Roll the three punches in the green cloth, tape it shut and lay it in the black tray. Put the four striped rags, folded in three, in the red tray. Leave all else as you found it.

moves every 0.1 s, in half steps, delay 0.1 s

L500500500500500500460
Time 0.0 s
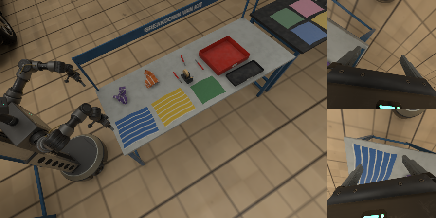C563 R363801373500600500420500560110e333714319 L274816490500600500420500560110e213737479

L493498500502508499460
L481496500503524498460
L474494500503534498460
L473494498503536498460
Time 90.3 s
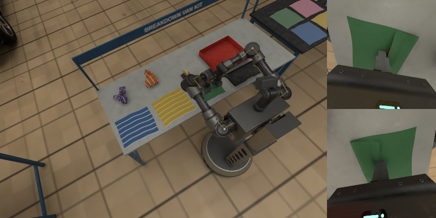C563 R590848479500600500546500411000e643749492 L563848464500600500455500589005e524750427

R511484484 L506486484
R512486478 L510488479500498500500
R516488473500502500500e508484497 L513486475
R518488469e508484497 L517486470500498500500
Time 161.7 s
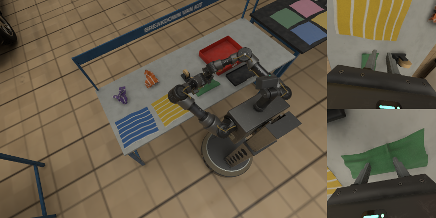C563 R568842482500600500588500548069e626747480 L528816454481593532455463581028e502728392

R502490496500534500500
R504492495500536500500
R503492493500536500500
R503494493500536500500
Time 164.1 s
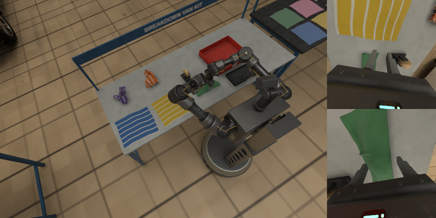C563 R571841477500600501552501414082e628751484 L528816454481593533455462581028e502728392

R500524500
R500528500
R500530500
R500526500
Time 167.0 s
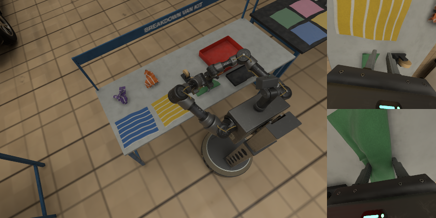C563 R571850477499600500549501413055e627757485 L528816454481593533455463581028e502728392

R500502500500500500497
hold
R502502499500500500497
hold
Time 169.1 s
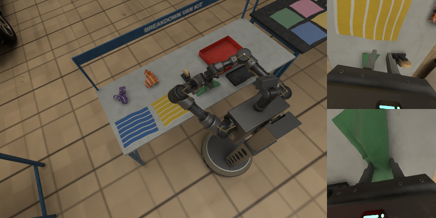C563 R571847477500600500550500413045e627755485 L528816454481593532455463581028e502728392

R505484492
R506484491
R507484488
R509484487500500500497
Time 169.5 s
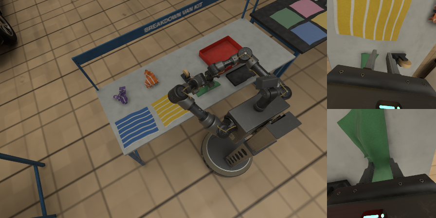C563 R572844475500600500549500413043e628753484 L528816454481593533455463581028e502728392

R507486486
R505492492500500500497
hold
R500500500500500500497
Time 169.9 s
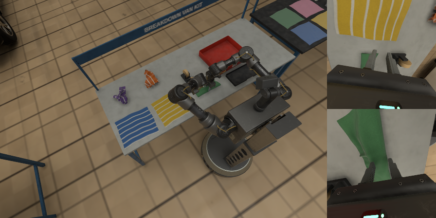C563 R573841473500600501550501413037e629751485 L528816454481593533455463581028e502728392

hold
R500500500500500500497
hold
R500500500500500500497
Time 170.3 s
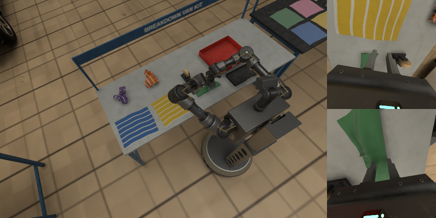C563 R573841473500600501550501413031e629751485 L528816454481593533455463581028e502728392

hold
R500500500500500500497
hold
R502500499500500500497
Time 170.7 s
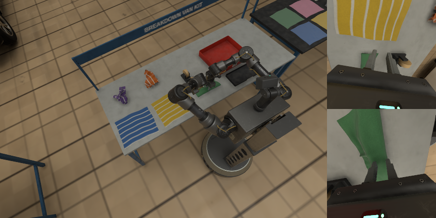C563 R573841473500600501549501413025e629751485 L528816454481593533455463581028e502728392

hold
R500500500500500500497
hold
R500500500500500500497
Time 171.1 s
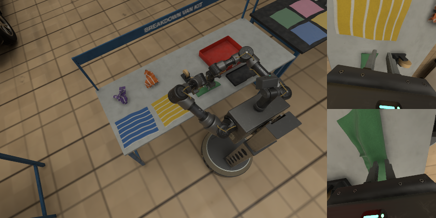C563 R573841473500600501549501413019e629751485 L528816454481593533455463581028e502728392

hold
R500498500500500500497
hold
R500500500500500500497
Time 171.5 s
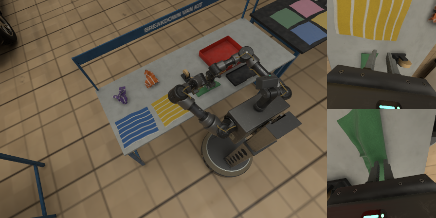C563 R573841473500600501549500413013e629751485 L528816454481593533455463581028e502728392

hold
R502500499500500500497
hold
R500498500500500500540
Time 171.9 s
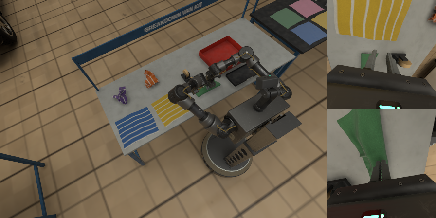C563 R573841473500600500550500413004e629751485 L528816454481593533455463581028e502728392

R500500500500500500540
R500500500500500500540
R500500500500500500540
R500500500500500500540
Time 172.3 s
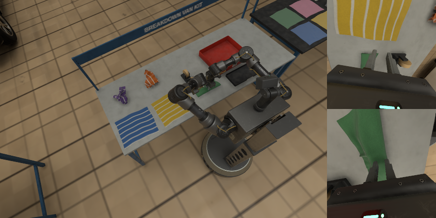C563 R573841473500600500549500413027e629751485 L528816454481593533455463581028e502728392

R500500500500500500540
R500500500500500500528
hold
hold
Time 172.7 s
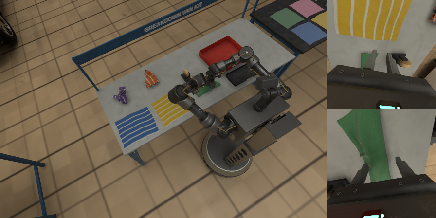C563 R573841473500600500549500413076e629751485 L528816454481593533455463581028e502728392

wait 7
R499502503
R497504507
R495508510
R495510510500502500500
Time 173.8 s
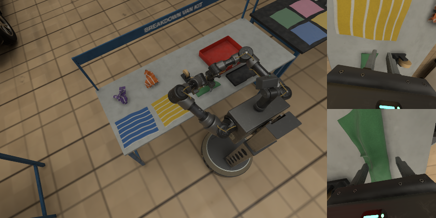C563 R572842474500600500550500413076e629751485 L528816454481593533455463581028e502728392

R495512508
R499514503
R500516500
R500516500
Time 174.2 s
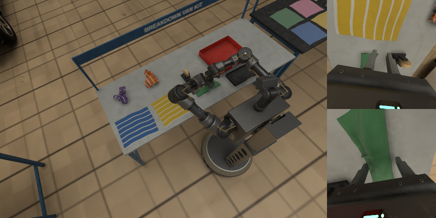C563 R572845475500600500549500413076e628753485 L528816454481593533455463581028e502728392

R500516500
R500516500
R500512500
R500510500
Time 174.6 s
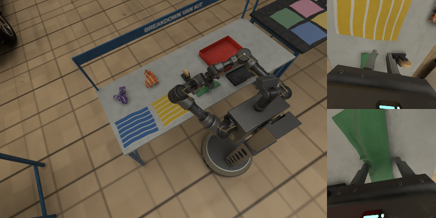C563 R571848475500600500549500413076e628756485 L528816454481593533455463581028e502728392

hold
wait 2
R500500500500500500460
R500500500500500500460
R502500499500500500460
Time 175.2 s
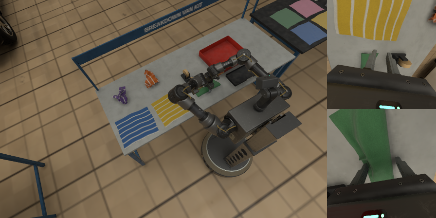C563 R571849475500600500549500413076e628757485 L528816454481593533455463581028e502728392

R502500499500500500460
R500498500500500500460
R500500500500500500490
R500502500500500500490
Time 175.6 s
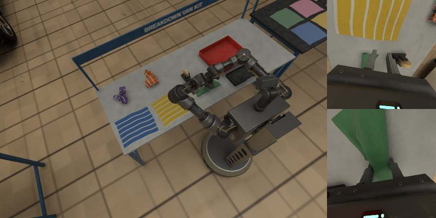C563 R572849475500600500549500413031e628757485 L528816454481593533455463581028e502728392

R500502500500500500490
R500500500500500500490
R500500500500500500490
R500500500500500500490
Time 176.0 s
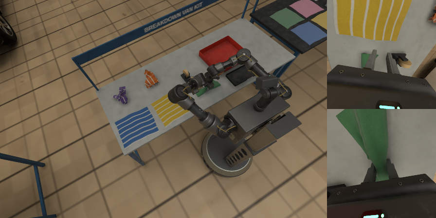C563 R571849475500600500549500413028e628757485 L528816454481593532455463581028e502728392

R500500500500500500490
R500500500500500500490
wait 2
R502500499
hold
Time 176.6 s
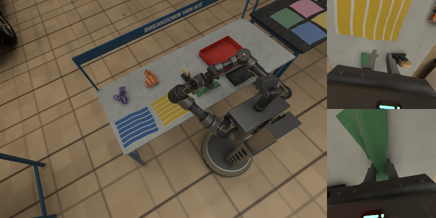C563 R571849475500600501549501413027e628757485 L528816454481593533455463581028e502728392

hold
hold
hold
hold
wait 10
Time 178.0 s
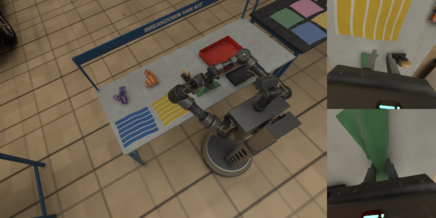C563 R572849475500600501549501413027e628757485 L528816454481593533455463581028e502728392

hold
hold
hold
hold
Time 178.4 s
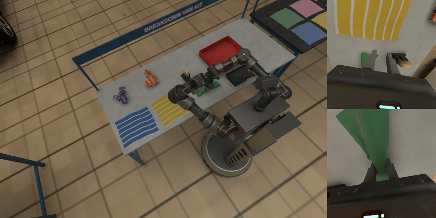C563 R572849475500600501549501413027e628757485 L528816454481593533455463581028e502728392

hold
hold
hold
hold
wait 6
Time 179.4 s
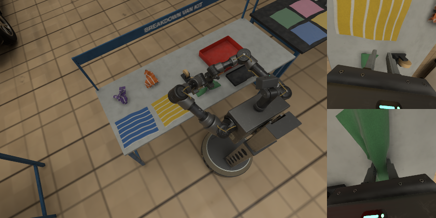C563 R572849475500600501549501413028e628757485 L528816454481593533455463581028e502728392

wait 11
R500498500
R500494500
R500490500
R500488500
R499486498
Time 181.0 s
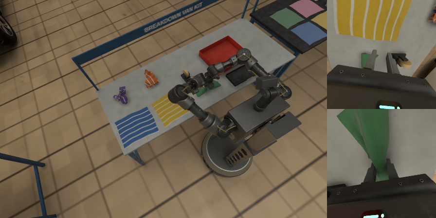C563 R572848475500600500549500413028e628757485 L528817454481593532455463581028e502728392

R501484497
R502482496
R504480495
R504480495
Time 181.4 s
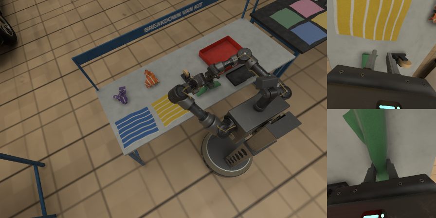C563 R572846475500600500549500413028e628755485 L528816454481593532455463581028e502728392

R505480492
R503482491
R505482490
R505480490
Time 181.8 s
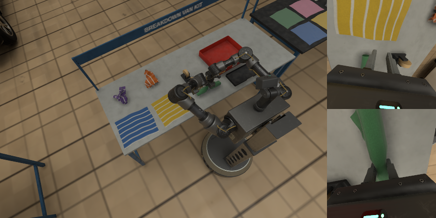C563 R572842473500600501549500413028e629753485 L528816454481593532455463581028e502728392

R507482488
R509484487
R507488488
R505492492
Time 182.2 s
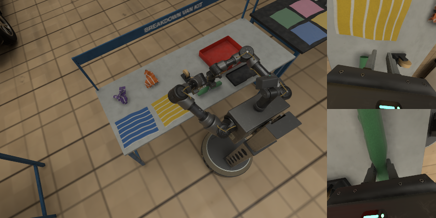C563 R574840471500600501549500413028e630751485 L528816454481593532455463581028e502728392

R504496495
hold
hold
R500496500
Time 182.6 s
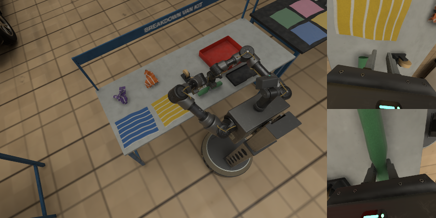C563 R574839470500600500549500413028e630750485 L528816454481593532455463581028e502728392

hold
hold
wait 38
R505492492
R508486483e505484497
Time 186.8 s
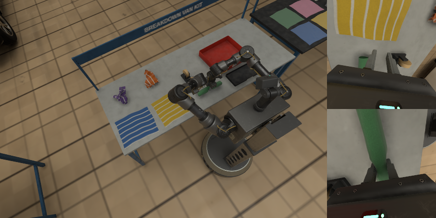C563 R574839470500600500549500413028e630750485 L528816454481593532455463581028e502728392

R514480474e507470493
R519478466e508462490
R522484460e507472493
R523490459e505484497
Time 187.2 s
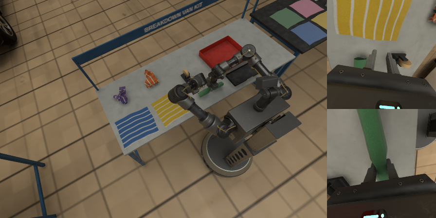C563 R577836465500600501549501413028e632745484 L528816454481593532455463581028e502728392

R525496458e504492500
R524496456e502494499
R524496456e499498498
R522496460e499498498
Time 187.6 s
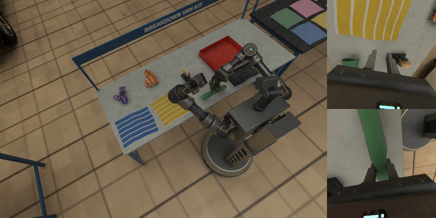C563 R582836457500600501549501413028e632743484 L528817454481593532455463581028e502728392

R518500469e499498498
R512504478e496502498
R507510486e496506500
R503516493e494512502
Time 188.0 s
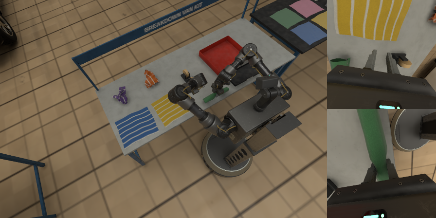C563 R586836450500600501549501413028e632743483 L528816454481593532455463581028e502728392

R499516503e497512502
R495512510e500508504
R491510515e500508504
R490508518e500508504
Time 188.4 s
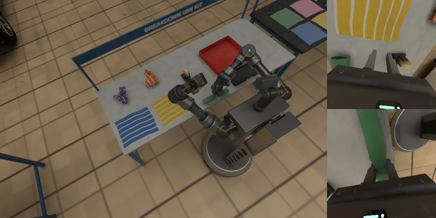C563 R586840450500600500549500413028e631746484 L528817454481593532455463581028e502728392

R490508521e500508504
R490508521e499508503
R490508518e499508503
R490506518e502504503
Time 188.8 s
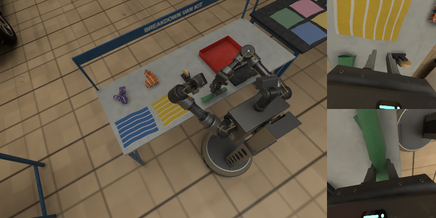C563 R583842454500600500549500413028e630748484 L528816454481593533455463581028e502728392

R490504518e501504502
R490504518e497506499
R490506518e498504501
R490504518e498504501
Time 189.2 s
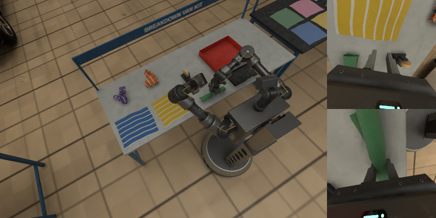C563 R581844458500600500549500413028e630750485 L528816454481593532455463581028e502728392

R493504514e501502502
R494500509e500502500
R496498505
hold
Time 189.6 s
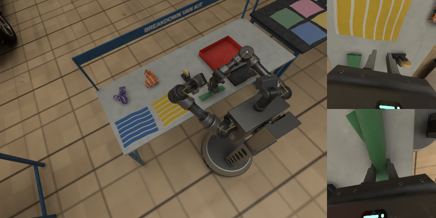C563 R579845461500600500549500413028e630751485 L528817454481593532455463581028e502728392

hold
hold
hold
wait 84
R505494492
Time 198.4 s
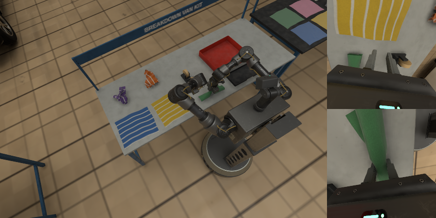C563 R579845462500600500549500413028e630751485 L528816454481593532455463581028e502728392

R509492485
R514490474
R519490466
R521490465
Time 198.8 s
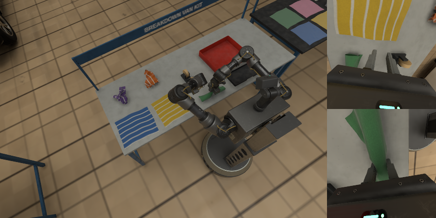C563 R581844458500600501549501413028e630750485 L528816454481593532455463581028e502728392

R521492465e500490496
R521494465e497492495
R521496463e497492495
R521498463e494496494
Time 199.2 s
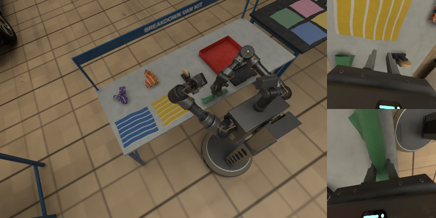C563 R586843451500600501549501413028e630749484 L528816454481593532455463581028e502728392

R520498461e491500494
R520498461e491500494
R521500463e490498492
R522500464e490498492
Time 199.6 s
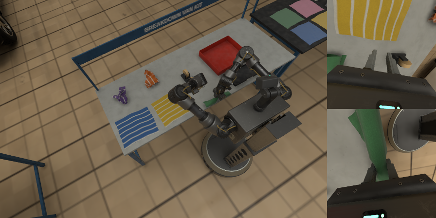C563 R590844442500600501549501413028e628749483 L528817454481593532455463581028e502728392

R521498465e489498490
R519500466e488498489
R517500470e488498489
R515502471e487504491
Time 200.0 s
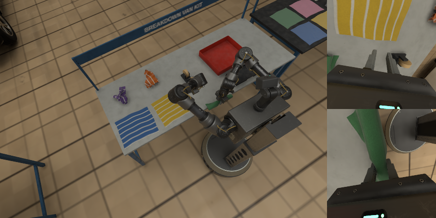C563 R594844435500600501549501413028e626749481 L528816454481593532455463581028e502728392

R514504474e487506491
R514506477e488502489
R512508478e488502489
R510506482e490508495
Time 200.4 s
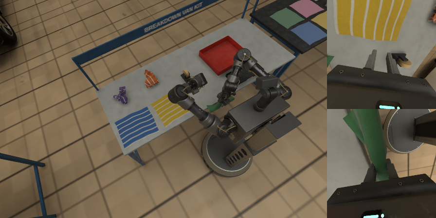C563 R597846430500600501549501413028e623750479 L528817454481593532455463581028e502728392

R507504488e493506497
R504502495e497502499
Re500498500
hold
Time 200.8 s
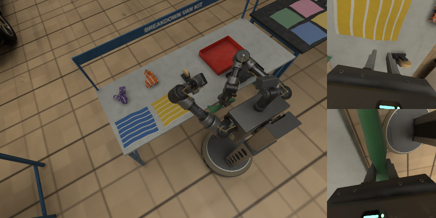C563 R598847428500600500549500413028e621751478 L528816454481593532455463581028e502728392

hold
hold
R500496500
hold
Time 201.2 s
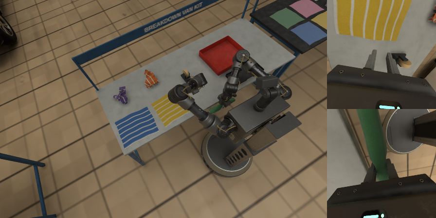C563 R598847428500600500549500413028e621751478 L528816454481593532455463581028e502728392

hold
hold
hold
hold
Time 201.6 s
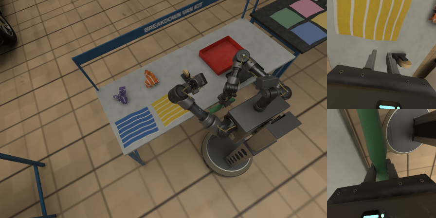C563 R598847428500600500549500413028e621751478 L528816454481593532455463581028e502728392

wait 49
R500502500
R498506501
R498512504
R497512507
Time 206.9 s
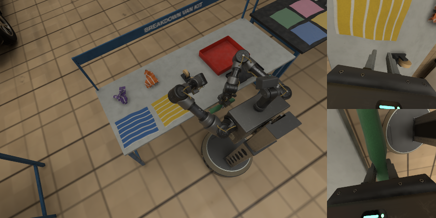C563 R598848428500600500549500413028e621752478 L528816454481593533455463581028e502728392

R497508509
R493500512
R491498515
R491496515
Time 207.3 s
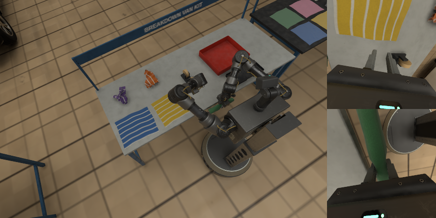C563 R597850430500600500549500413028e621754479 L528816454481593532455463581028e502728392

R494494513
R497492509
R496488505
R498484504
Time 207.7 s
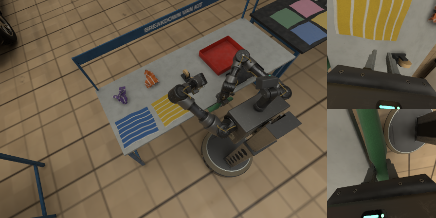C563 R595850433500600500549500413028e623754480 L528816454481593532455463581028e502728392

R496486505
R495492508
R495496510
R496498512
